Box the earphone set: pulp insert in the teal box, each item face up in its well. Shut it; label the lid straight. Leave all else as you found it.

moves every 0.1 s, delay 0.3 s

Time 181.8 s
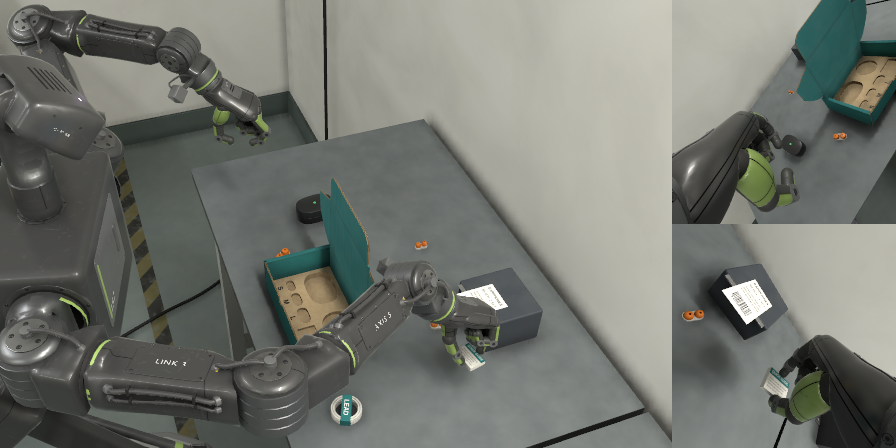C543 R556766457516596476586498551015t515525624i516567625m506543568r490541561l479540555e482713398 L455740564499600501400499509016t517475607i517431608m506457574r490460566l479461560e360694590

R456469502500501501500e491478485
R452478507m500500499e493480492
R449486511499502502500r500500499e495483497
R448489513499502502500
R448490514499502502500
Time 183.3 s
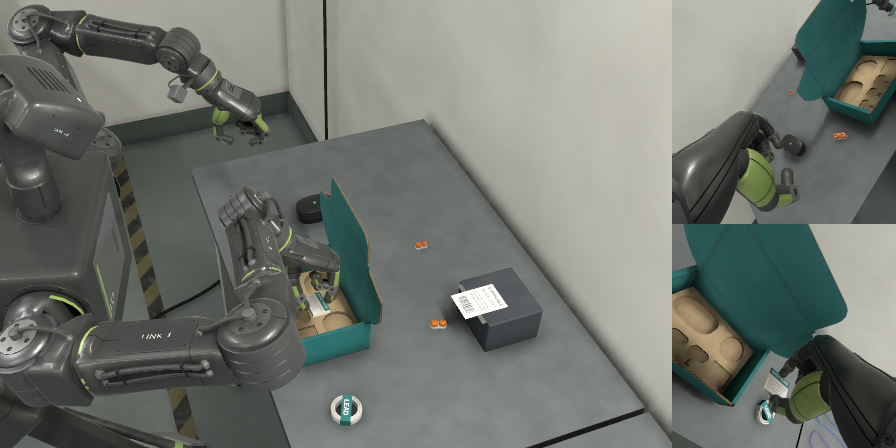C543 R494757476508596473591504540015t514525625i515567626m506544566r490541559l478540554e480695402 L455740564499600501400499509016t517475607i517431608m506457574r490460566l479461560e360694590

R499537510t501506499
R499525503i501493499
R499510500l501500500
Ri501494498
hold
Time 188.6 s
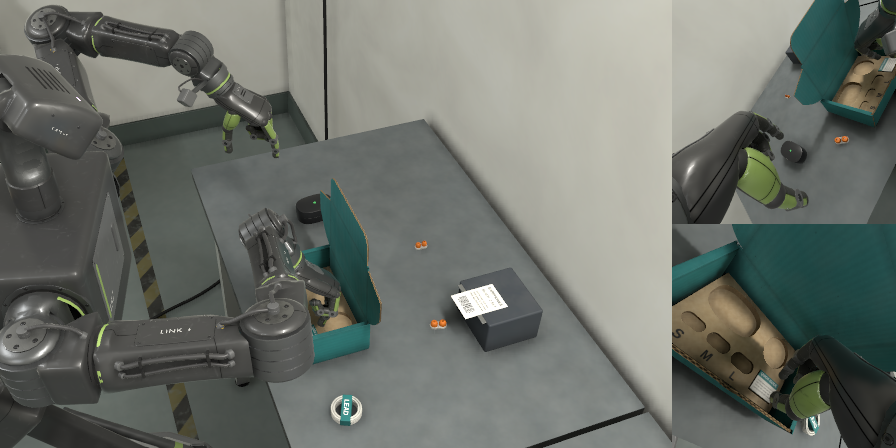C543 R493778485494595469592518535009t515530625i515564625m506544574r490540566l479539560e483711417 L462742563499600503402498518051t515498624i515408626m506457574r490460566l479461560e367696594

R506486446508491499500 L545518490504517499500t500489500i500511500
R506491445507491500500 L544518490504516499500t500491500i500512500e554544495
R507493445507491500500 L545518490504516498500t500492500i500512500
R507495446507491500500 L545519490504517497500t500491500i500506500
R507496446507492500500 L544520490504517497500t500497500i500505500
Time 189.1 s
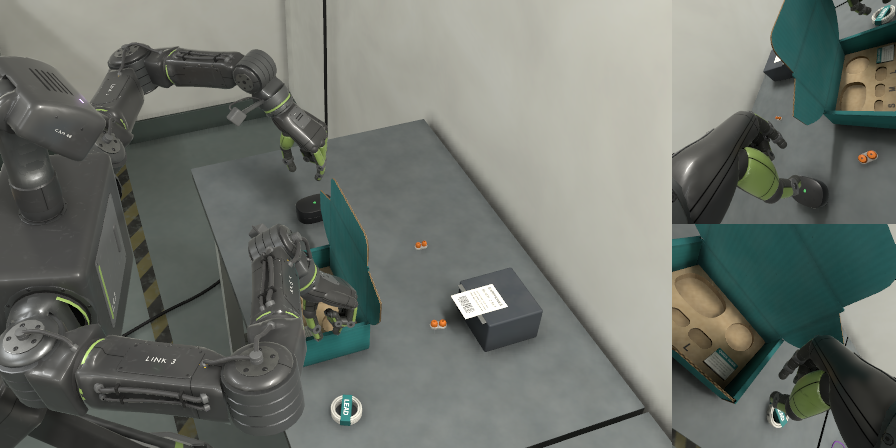C543 R499767467498598479587512548009t515530625i515564625m506544574r490540566l479539560e480704393 L488753560502600510412497548024t515480624i515426626m506457574r490460566l479461560e399720601

R508495446507492500500 L543520490503516497500t500496500
R507494445507492500500e453505453 L543522491503516498500t500497499i500506499
R507493446507492500500 L543523492503516497500t500490498i501511497m500500498r500500498l500499498
R506493453506493500500 L542524492503516496500t500499500i500499500m500500501r500500501l501500500
R504494463504494500500 L541524492503515496500m500500501r500500501
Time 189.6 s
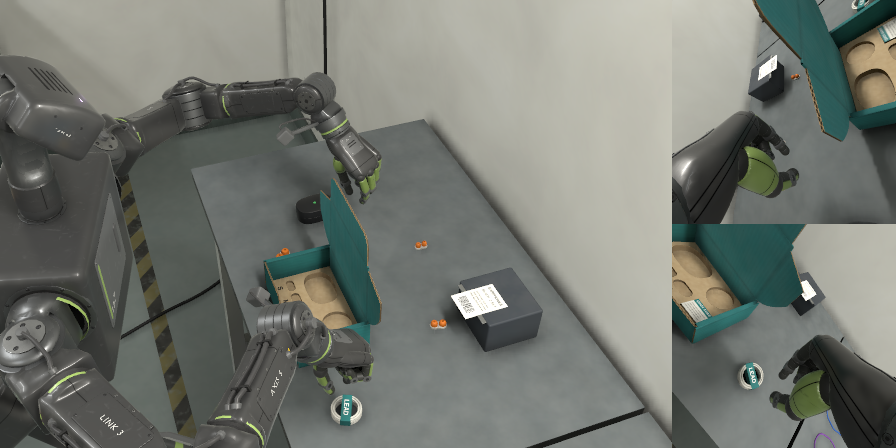C543 R504765438500600491578505563009t515530625i515564625m506544574r490540566l479539560e460709358 L514764555509599514431496572010t515471624i515436626m506457574r490460566l479461560e425736593

R502496480 L541525493503515497500r500500501l500500501
L540525495503515497500
R499499500 L531525496502512497500
R499499500500500500500 L520521498501508497500
L508512500
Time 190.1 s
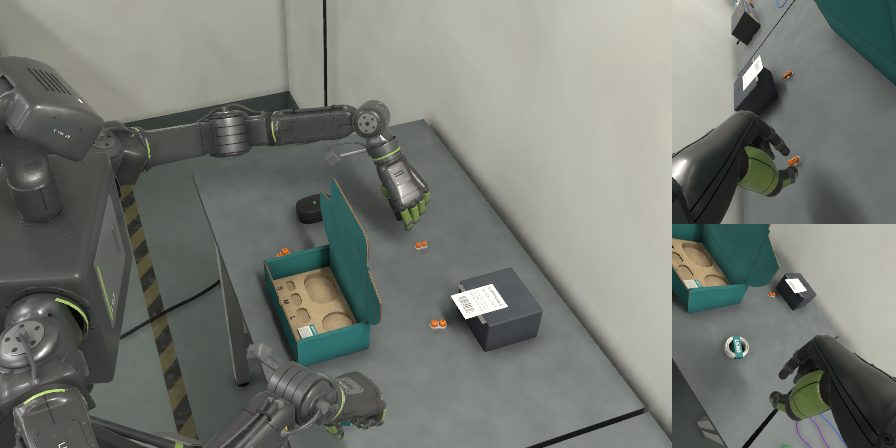C543 R506762419501600500571500570009t515530625i515564625m506544574r490540566l479539560e442711343 L538778551517597515456494590007t515469624i515437625m507457574r490460566l479461560e447742577

hold
hold
hold
hold
L500499500
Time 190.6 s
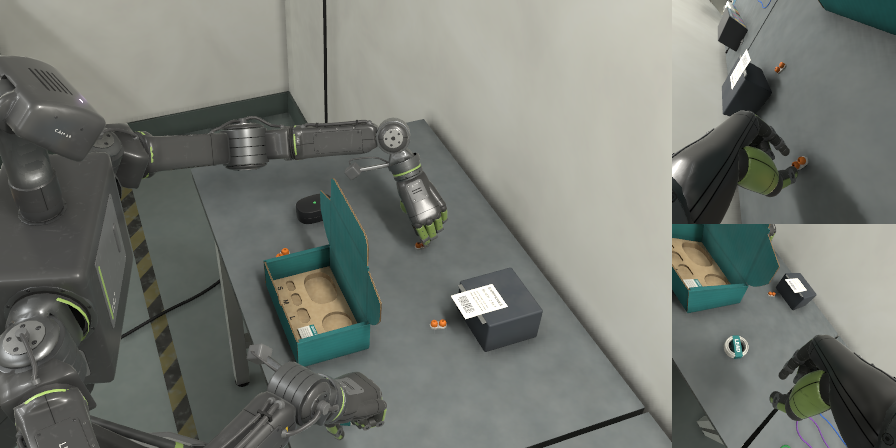C543 R506762419501600500571500570009t515530625i515564625m506544574r490540566l479539560e441712343 L545786550521597514465494594008t515469624i515437625m507457574r490460566l478461560e456742566

R499499501
R498499502
hold
hold
hold
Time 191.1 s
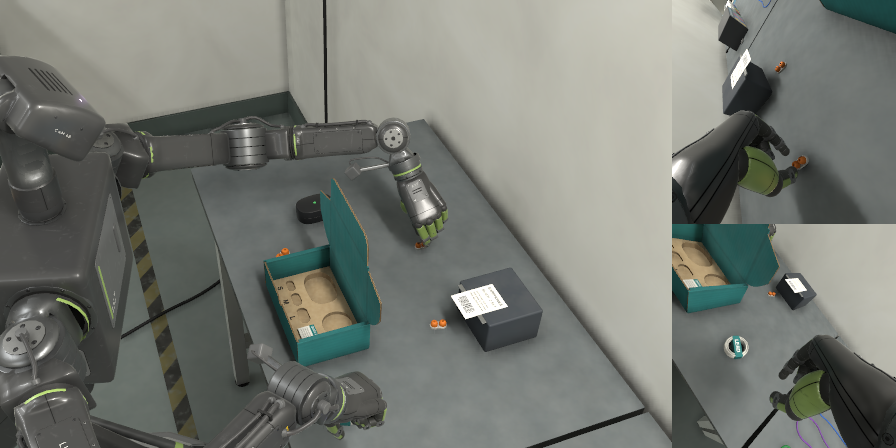C543 R506763419500600499571500570009t515530625i515564625m506544574r490540566l479539560e442712343 L546786550521597514465494593008t515469624i515437625m507457574r490460566l478461560e456742566

L499504501
L498510501
L498511500
L499508500
R499499500 L499504500
L499501500
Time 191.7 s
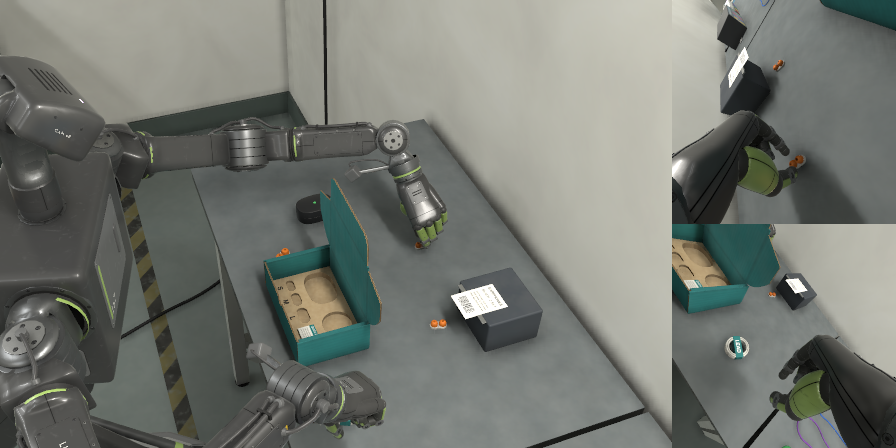C543 R506763419501600499571500570009t515530625i515564625m506544574r490540566l479539560e442712343 L546788550521597514465494593008t515469624i515437625m507457574r490460566l478461560e456743566

hold
hold
Lt499495500i500505500
hold
Lt500495500i501505500
Lt500496500i501507500
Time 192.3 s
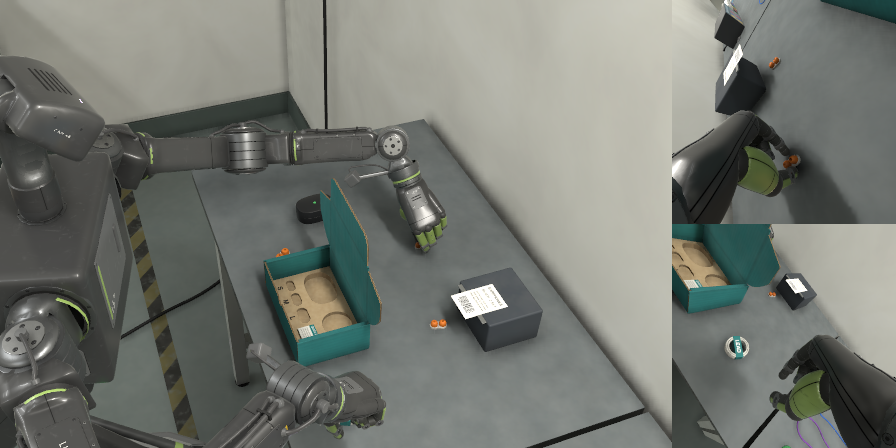C543 R506763419501600499571500570009t515530625i515564625m506544574r490540566l479539560e442712343 L546791550521597514465494593007t515469624i515437625m507457574r490460566l478461560e456744565

Lt500498500i501507500
Lt501497499i501505498m500500499r500500499
Lt501494498i501507497m500500497r500500497l500500497
Li501506497l501500497
L499492500500499500500t501492498i501508498m500500497r500500497
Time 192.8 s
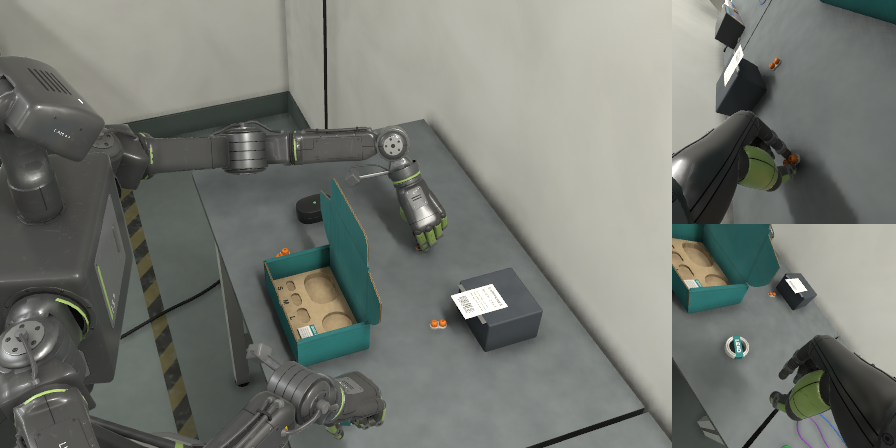C543 R506763419501600499571500570009t515530625i515564625m506544574r490540566l479539560e442712343 L546790549521597514465494593000t515465625i516442627m507457574r490460566l478461560e456744565

L499478498500498500500m500500497r500500497l501499498
R499499500 L499461492500494499500t501494499i501507499m500500497l500500498
L498451485500488500500i501507498r500499498l500499498e496486511
L497447480500483500500e499483510
L496447479500482500500t500493498
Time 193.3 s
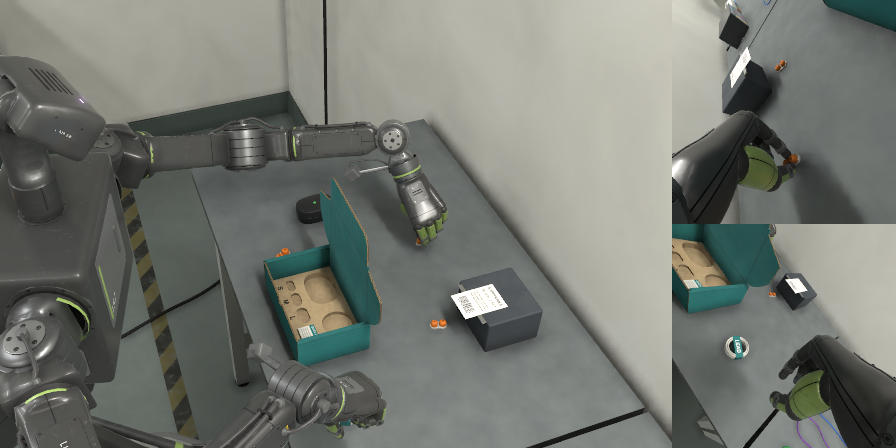C543 R506763419500600499571500570009t515530625i515564625m506544574r490540566l479539560e442712343 L546782548521597515460494592000t515464625i516442626m507456569r490460561l479460555e455742568

L496448480499482500500
L497448480499482500500
L497448479500481500500
L496447479500481500500m500500499
L496447480500482500500i501506498
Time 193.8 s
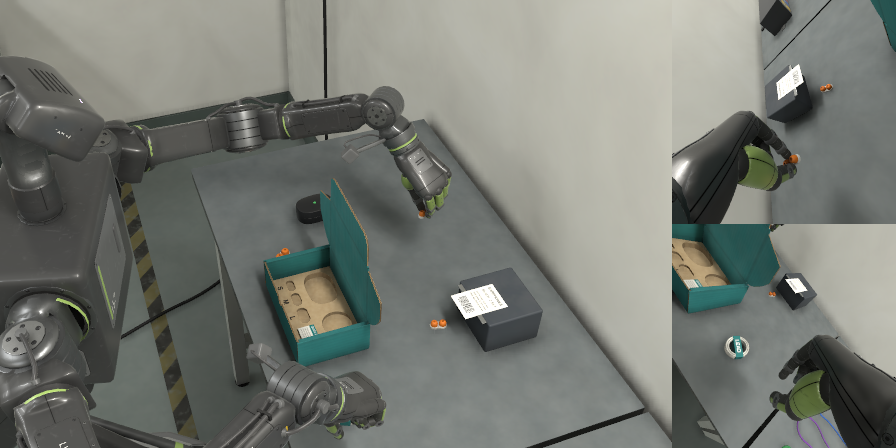C543 R506763419501600499571500570009t515530625i515564625m506544574r490540566l479539560e442712343 L544757539516597521435495576000t515464625i516443626m507456568r490459560l479459554e455734571

L496447480500482500500
L495448480500482500500
L492450479500482500500
L482459477500484500500e508472483
L467473476500489500500e502485494
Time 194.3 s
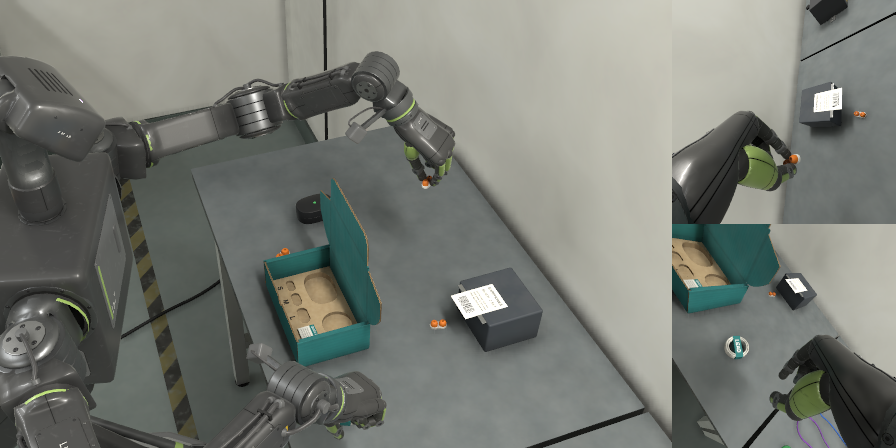C543 R506763419501600499571500570009t515530625i515564625m506544574r490540566l479539560e442712343 L542728528508596525413495549000t515464625i516442626m507456568r490459560l479459554e463720564

L455487477500494500500e497495505
L450498479499497500500e494494511
L449504479499498501500e489487517
L448506479500499501500e488479515
L447507480500499501500t501492498i501507498e488478513
